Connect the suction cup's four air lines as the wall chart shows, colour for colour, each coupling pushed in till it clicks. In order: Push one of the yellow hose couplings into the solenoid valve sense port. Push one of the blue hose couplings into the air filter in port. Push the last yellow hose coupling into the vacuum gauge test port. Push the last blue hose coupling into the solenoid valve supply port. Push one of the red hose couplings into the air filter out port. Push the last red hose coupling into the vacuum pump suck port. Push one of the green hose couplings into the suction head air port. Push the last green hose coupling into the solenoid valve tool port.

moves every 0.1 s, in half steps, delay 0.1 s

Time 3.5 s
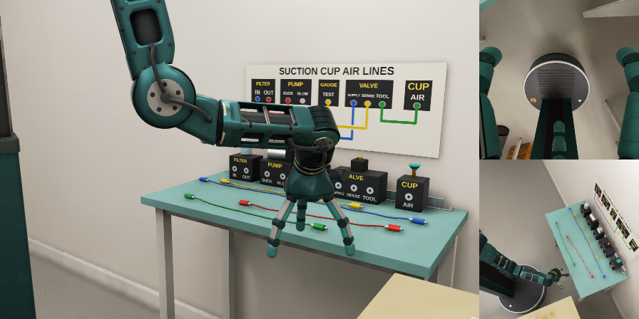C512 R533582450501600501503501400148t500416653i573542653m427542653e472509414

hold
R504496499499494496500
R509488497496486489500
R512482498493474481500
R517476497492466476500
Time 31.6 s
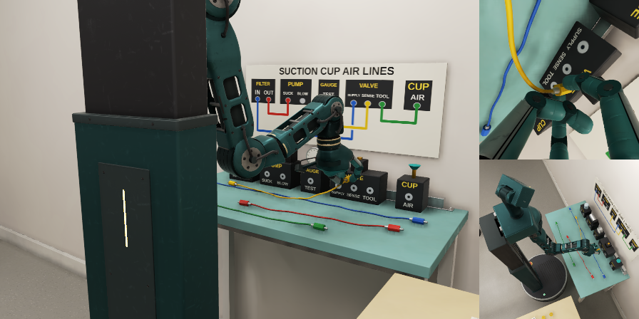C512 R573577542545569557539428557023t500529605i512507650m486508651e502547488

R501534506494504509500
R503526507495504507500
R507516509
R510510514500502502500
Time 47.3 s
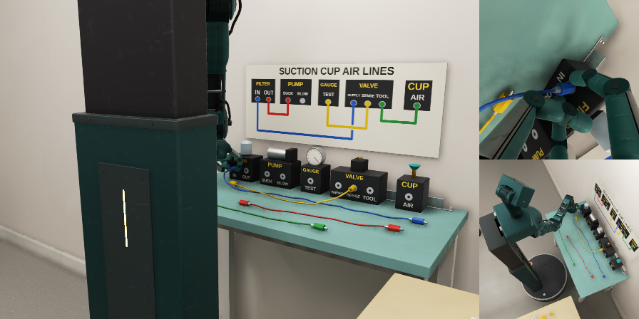C512 R491584614540574554544433559035t500529606i521512652m479512652e481533527

hold
R497484491500494500500
R495470481500488500500
R498472473500476500500
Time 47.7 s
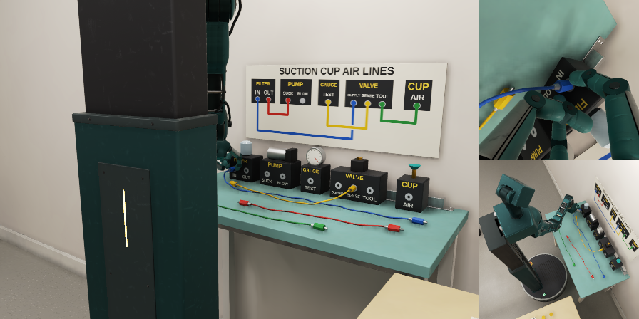C512 R490582613539574555543433560035t500529606i521512652m479512652e481534526

R505482472500464500500
R511490471500454500500
R515494470500448500500
R515496470500446500500
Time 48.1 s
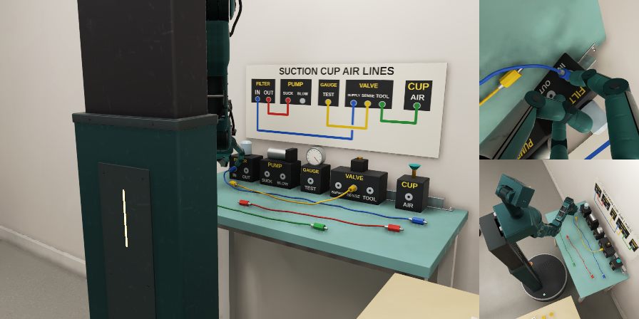C512 R491578606518574565521433571035t500529607i521512652m479512652e485539517

R515498472500446498500
R516500474500446498500
R516500474498446500500
R516500476498446500500
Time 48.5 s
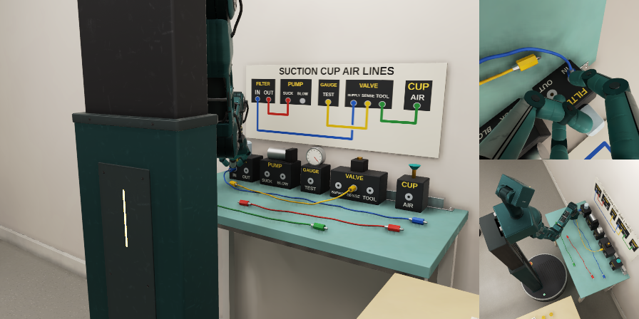C512 R494578601495574567495433574035t500529606i521512652m479512652e488541512

R516502478500446500500
R514502478500450500500
R513502480500456500500
R511502484500462500500
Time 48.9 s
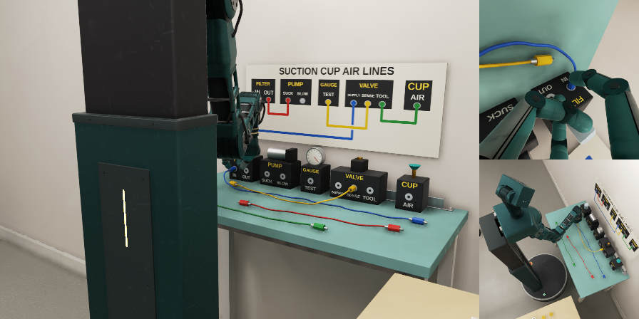C512 R497578595468574559465433566035t500529606i521512652m479512652e493542511

R508502487500468500500
R506500491500476498500
R505500493500484498500
R505500497500492500500
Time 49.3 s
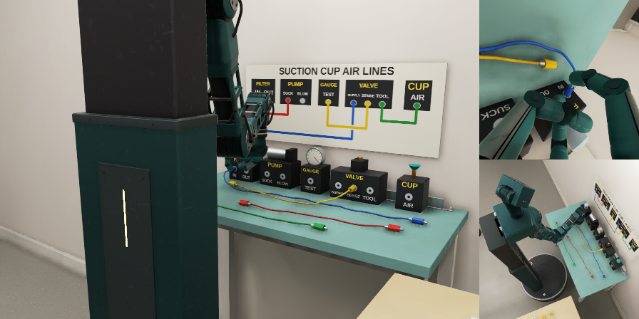C512 R498579593458574552453433558035t500529606i521512652m479512652e495541512

hold
hold
hold
R495512503500502500500
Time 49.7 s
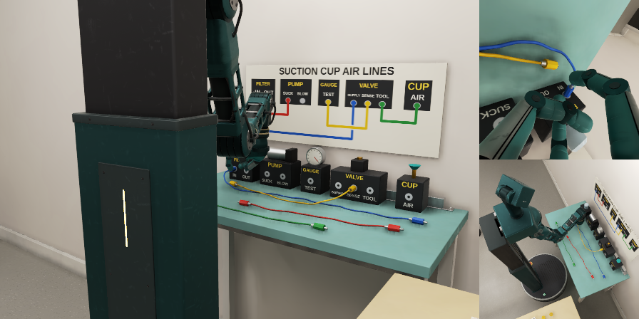C512 R498578593457574552453433557035t500529606i521512652m479512652e496541512

R491526505500504500500
R491538507498504500500
R493542507500504500500
R495540505500504500500
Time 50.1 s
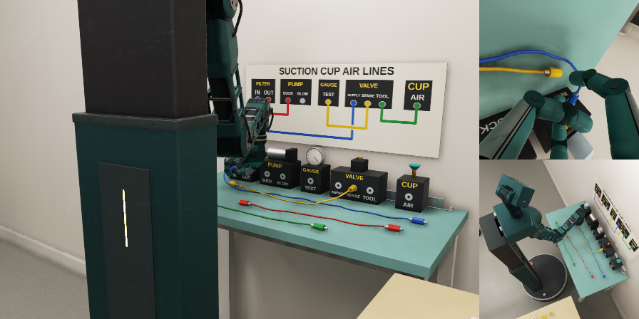C512 R496586594458574552454433559035t500529607i521512652m479512652e494541512

R496534501
R498526500
R500520500
R500512500
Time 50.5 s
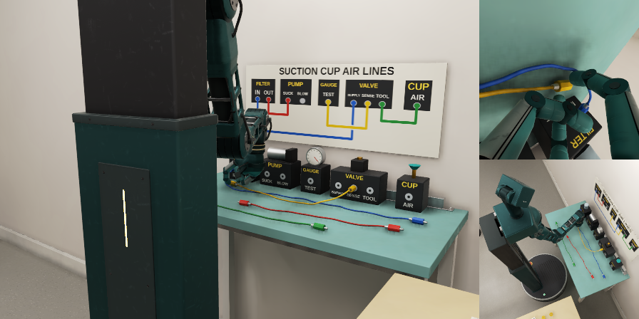C512 R496591594459574553455433559035t500529606i521512652m479512652e494542511

hold
hold
hold
Ri492495500m508495500
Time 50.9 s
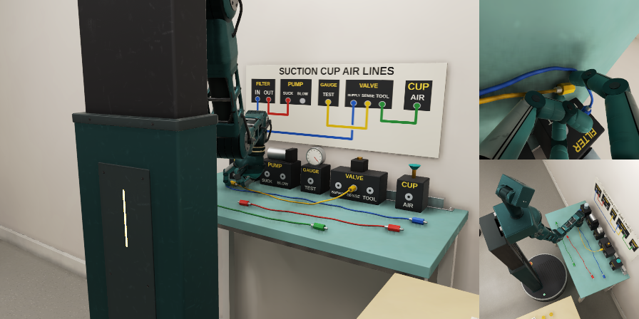C512 R496592594459574553455433559035t500529607i521512652m479512652e494542511

Ri483490492m516491492
Ri483490491m517490491
Ri483490489m517490489
Ri483490489m517490489
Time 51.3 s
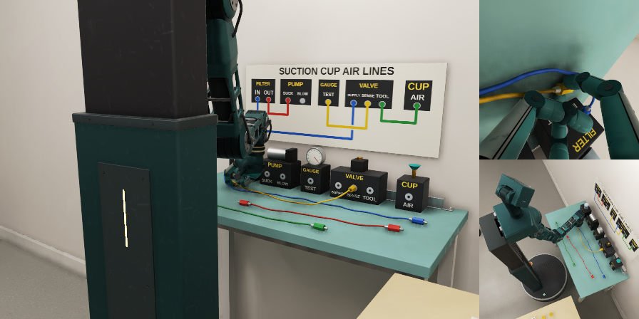C512 R496592594459574553455433559024t500529606i513508650m487508650e494542511

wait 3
Rt500500499
hold
hold
R500482500
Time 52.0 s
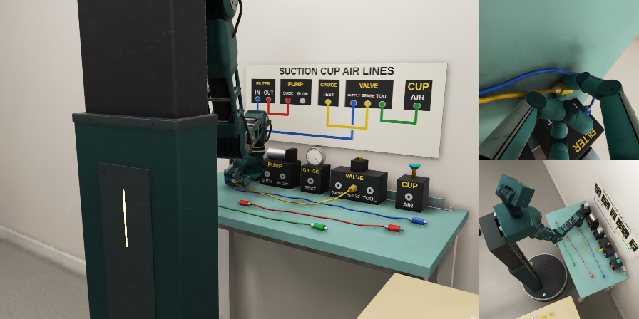C512 R496592594459574553455433559023t500529606i513508650m487508650e494542511

R502462498500502498500
R511444492500510498500
R522438479502518500500
R536444467508530499500
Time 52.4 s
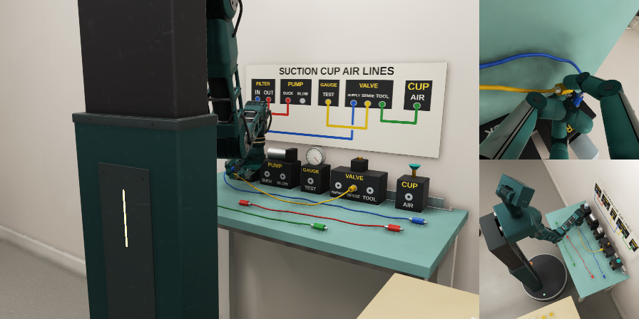C512 R498583593462575555457433561023t500529606i513507650m487508650e494542511

R548458457512540498500
R554472452512546498500
R556480452512548498500
R556486452510548500500
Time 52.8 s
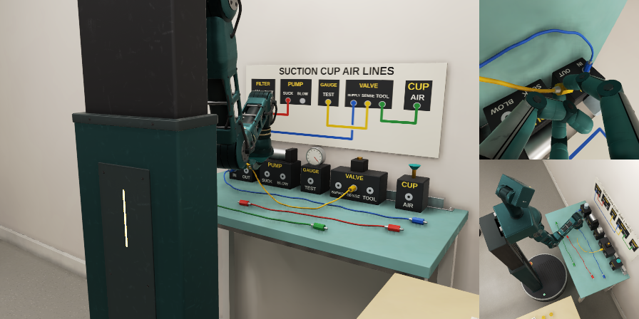C512 R510574583485569571478428566023t500529605i513507650m487508650e492546497

R556490454510548500500
R560492457508548501500
R562494457504548503500
R563498460501548504500
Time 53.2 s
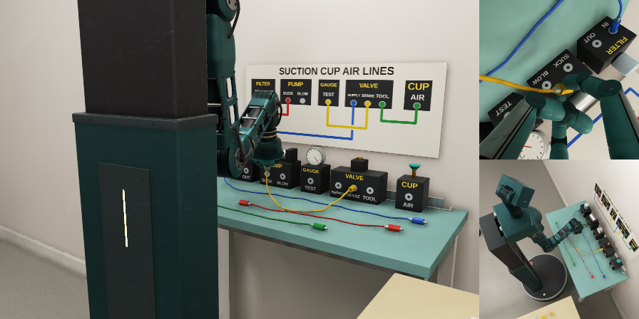C512 R524572574511565575503424565023t500529606i513507650m487508650e490548488

R565500462501548504500
R560504465502546502500
R555504471502542502500
R546504477501536504500
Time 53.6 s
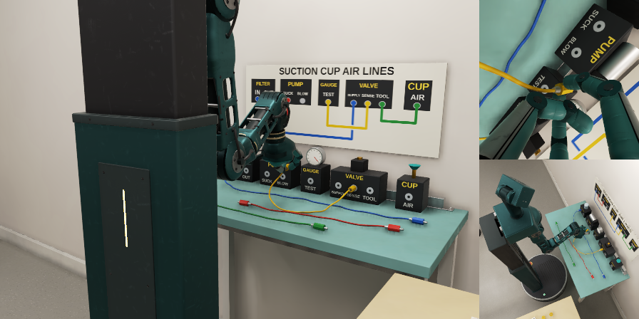C512 R536573567531565570524424560023t500529606i513507650m487508650e490548486

R539502482499528504500
R531502485497522504500
R522502489498516502500
R511502494500510500500
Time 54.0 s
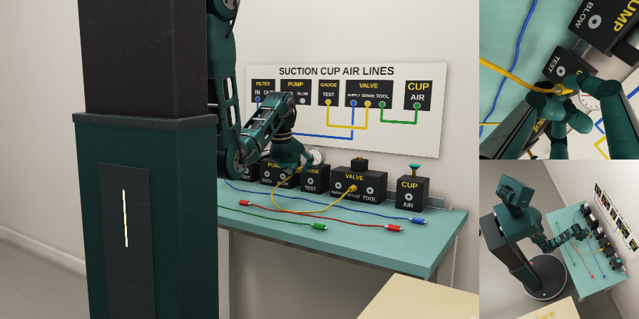C512 R544573563542566562537425555023t500529605i513507650m487508650e491548487

hold
hold
hold
hold
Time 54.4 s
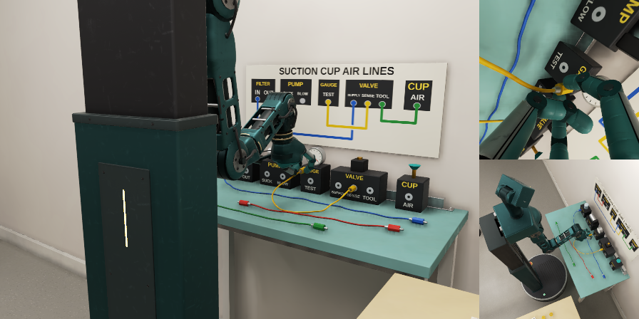C512 R545573562544566561539425553023t500529606i513507650m487508650e491548487

R500502500
R502510500498498502500
R502522502495498505500
R503530505493500507500
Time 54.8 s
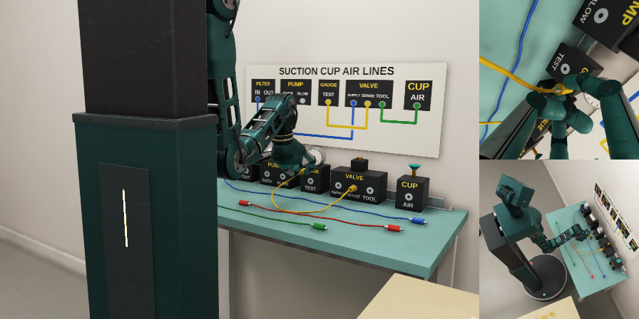C512 R545576563543568560540426555023t500529605i513507650m487508650e492548488

R503534505491500507500
R505532505491498505500
R505528507491498505500
R507518509
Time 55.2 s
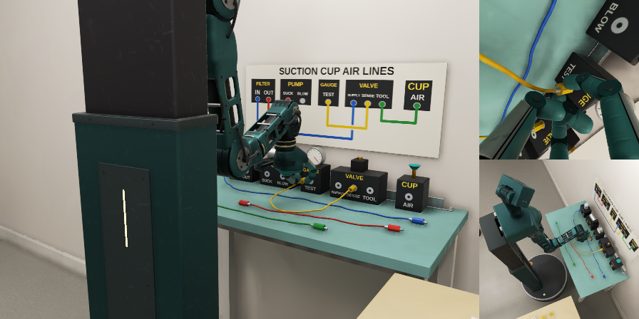C512 R546582563540572556542431559023t500529605i513507650m487508650e493548490

R508510513498500502500
R513504520
R520500528
R521498530
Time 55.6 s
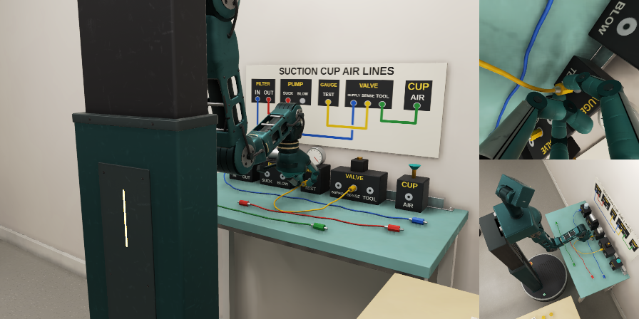C512 R549584568539574555542433560023t500529605i513507650m487508650e497546495

R522498528
R518498525
R520498526
Rt500500501
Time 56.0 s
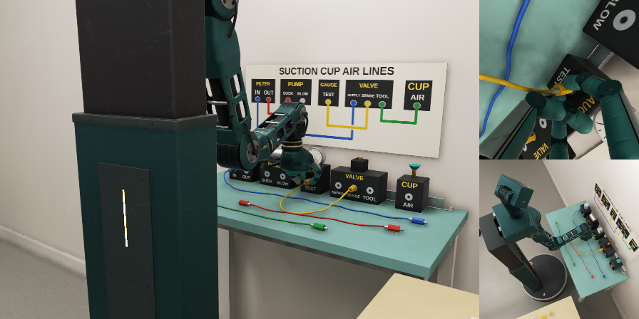C512 R551584571539574555543433561023t500529605i513507649m487507649e500545498

hold
R505498507
R500498498
R498500498t500500498
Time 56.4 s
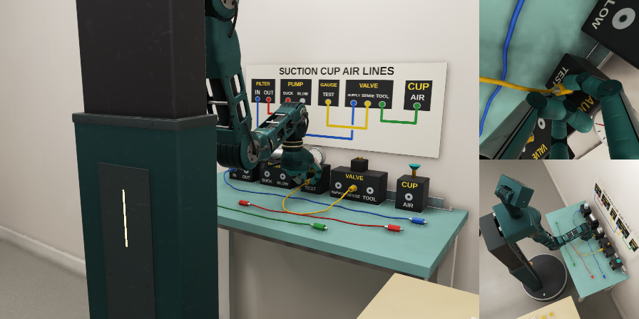C512 R551584571539574555542433561023t500529607i513507650m487507649e499545498

hold
hold
hold
Ri501500498m499500498
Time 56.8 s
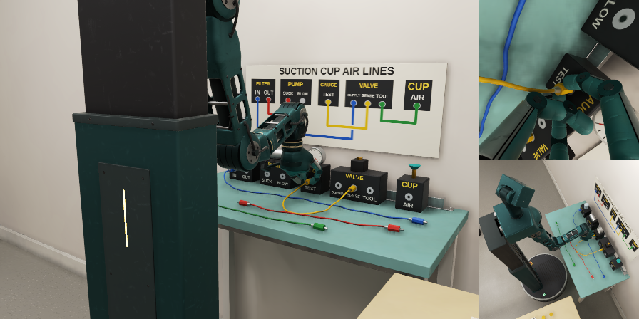C512 R551584571539574555542433560023t500529604i513507650m487508649e499546497

Rt500500501i508505498m492505498
hold
Rt500500502i508505498m492505498
Ri505503502m495503502
Ri501501504m499500504
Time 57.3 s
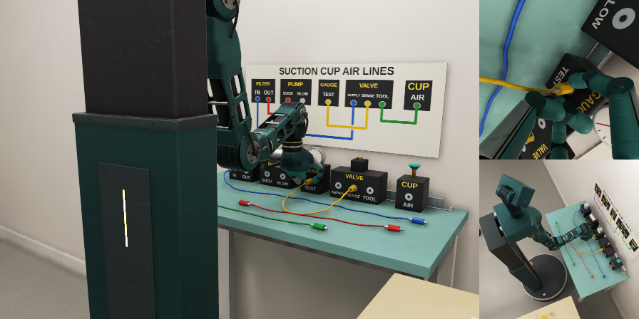C512 R551584571539574555542433560034t500529606i520512647m480512647e499545497

Ri497499503m503498503
Ri498499503m503499503
hold
hold
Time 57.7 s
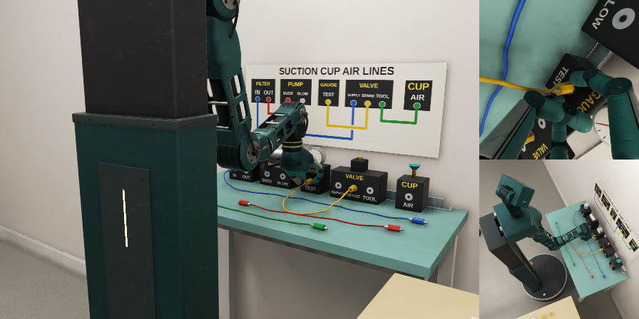C512 R551584571539574555542433560035t500530607i521512652m479512651e499546497

hold
hold
R498480489504502499500i499500500
R498460477507506495500
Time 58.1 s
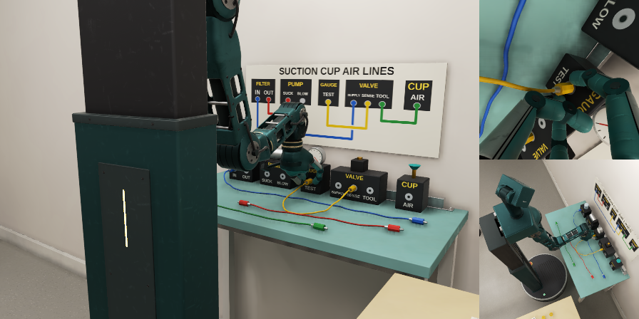C512 R551583570539573556543432559035t500529607i521512652m480512652e498546496

R509452457511520492500
R526458437511534492500
R545470424511546496500
R555482422509552497500
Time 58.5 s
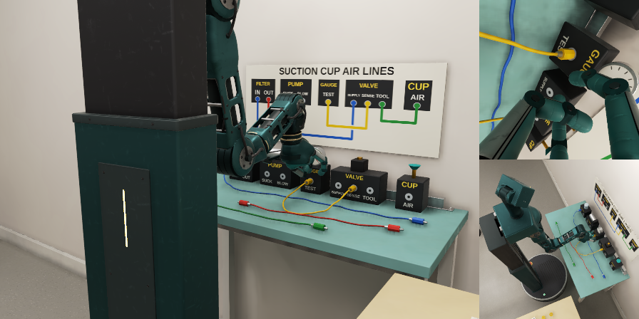C512 R556574558555567550551426543035t500529607i521512652m480512652e495548489

R563490423506556499500
R569492426506556499500
R574494431506556501500
R575496435504558503500
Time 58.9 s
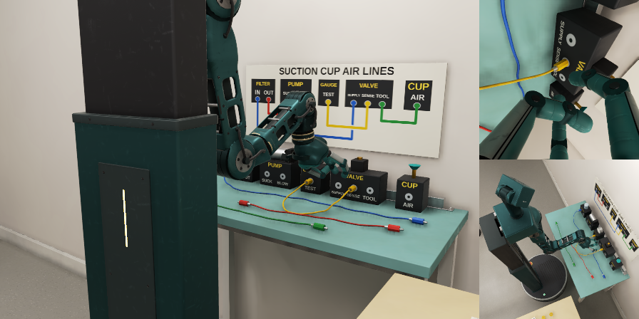C512 R571572541571565528563424516035t500529607i520512652m480512652e496548488

R579498440501558504500
R580504442501556506500
R578508442498554510500
R574512441496554512500
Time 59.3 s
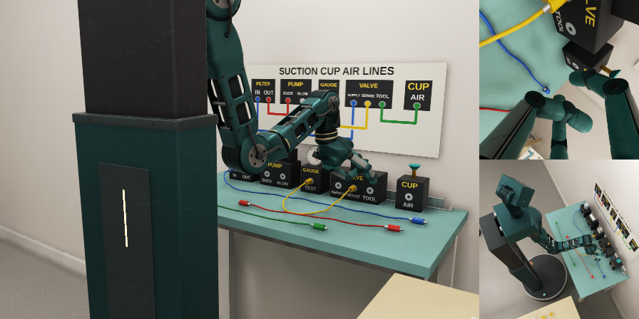C512 R588573527573568498568427488035t500529607i520512652m480512652e507545492

R568514444493550515500
R559516449491544515500
R550516455494538511500
R543516460497532504500
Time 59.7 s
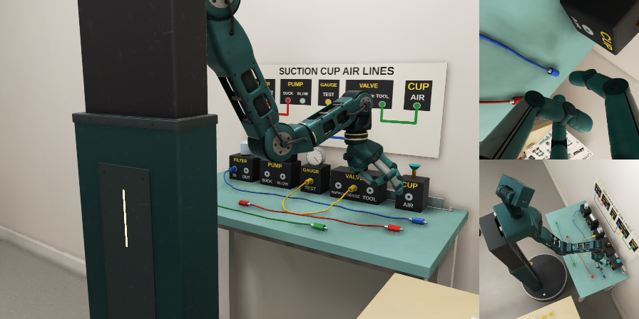C512 R601576516560574471567433468035t500530607i520512652m480512652e521538497

R533512469500524500500
R524508478500518500500
R512504488500510500500
hold
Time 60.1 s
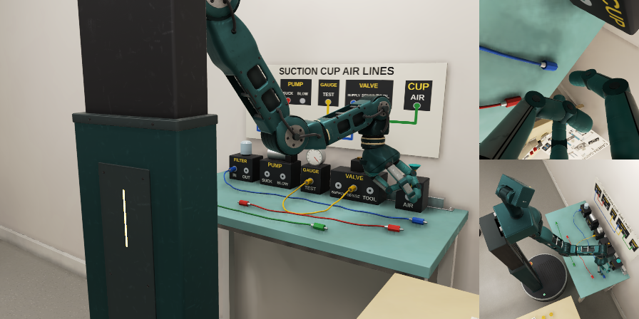C512 R606578510555574462562433459035t500529607i520512652m480512652e526536497

hold
hold
R503512496
R507528495502502500500
R509538493
